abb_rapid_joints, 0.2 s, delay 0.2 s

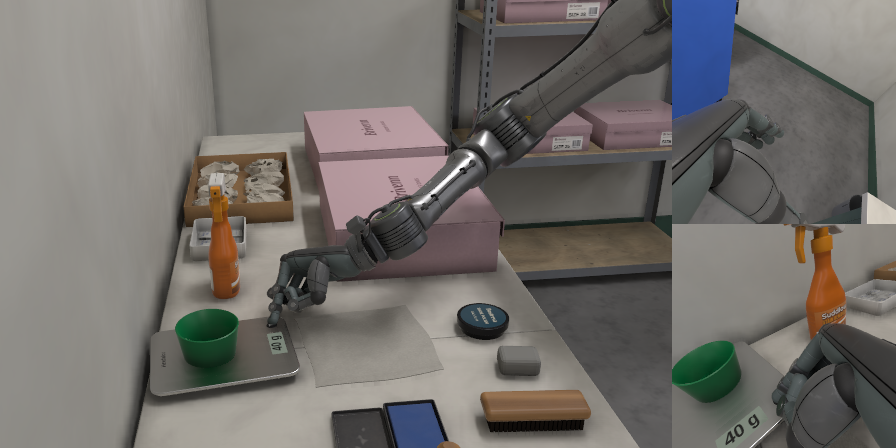R joints -18 47 96 -13 -47 138, 454 -734 31, 73 -6 -68, -4 -100 4, 0, tips 25 52 95, 21 57 148, 7 52 89, -12 48 78, -27 46 71. L joints 8 49 127 13 -93 127, 598 518 271, 75 -19 -63, -8 -98 19, 114, tips 18 13 147, 25 -124 148, 5 -124 149, -15 -125 145, -33 -123 122. Torso joints 873. Camera 1180 -6 650, -71 -58 -41, -63 78 -2
T_ROB_R: MoveAbsJ [-18.4,47.2,95.6,-13.1,-47.4,138.2], vmax, fine, tool0;
T_ROB_R: g_MoveTo 0.0;
T_ROB_R: Set_thumb [24.8,52.5,95.5];
T_ROB_R: Set_index [21.1,56.7,148.2];
T_ROB_R: Set_middle [7.0,51.9,88.6];
T_ROB_R: Set_ring [-11.9,47.9,78.5];
T_ROB_R: Set_little [-26.6,46.4,71.1];
T_ROB_L: MoveAbsJ [8.1,48.9,127.3,12.8,-93.2,126.9], vmax, fine, tool0;
T_ROB_L: g_MoveTo 114.2;
T_ROB_L: Set_thumb [17.9,12.6,147.0];
T_ROB_L: Set_index [25.1,-124.1,148.4];
T_ROB_L: Set_middle [4.8,-124.5,149.1];
T_ROB_L: Set_ring [-14.9,-125.3,144.6];
T_ROB_L: Set_little [-33.4,-122.9,122.4];
Set_torso [872.6];

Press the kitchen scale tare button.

T_ROB_R: MoveAbsJ [-20.2,52.2,101.6,-8.6,-52.3,139.1], vmax, fine, tool0;
T_ROB_R: Set_thumb [25.1,52.7,95.6];
T_ROB_R: Set_index [19.7,56.1,148.2];
T_ROB_R: Set_middle [7.0,51.9,88.5];
T_ROB_R: Set_ring [-11.9,47.3,78.9];
T_ROB_L: MoveAbsJ [8.1,49.0,127.3,12.9,-93.2,127.0], vmax, fine, tool0;
